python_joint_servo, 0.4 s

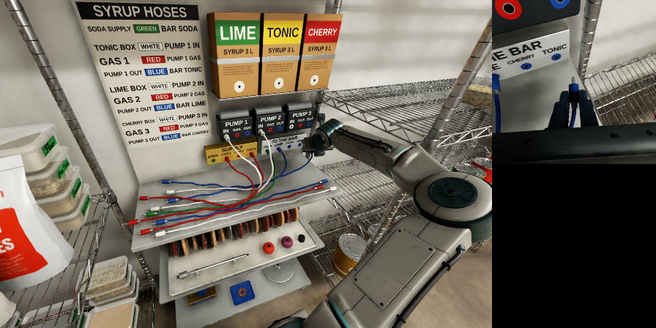R joints -89 -53 -98 92 -79 42 30, 583 -434 96, 64 -33 -70, -39 -92 9, 13. Torso joints 300. Base. Head -23 34. Camera 5 115 531, 76 -33 -56, -39 -92 0
arm.servo_j([-1.559, -0.926, -1.705, 1.609, -1.375, 0.738, 0.523])
arm.gripper.move(0.013)
torso.move(0.300)
base.move(0.000, 0.000, 0.000)
head.move(-0.405, 0.594)

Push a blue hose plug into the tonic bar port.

arm.servo_j([-1.546, -1.081, -1.618, 1.544, -1.279, 0.753, 0.085])
arm.gripper.move(0.000)
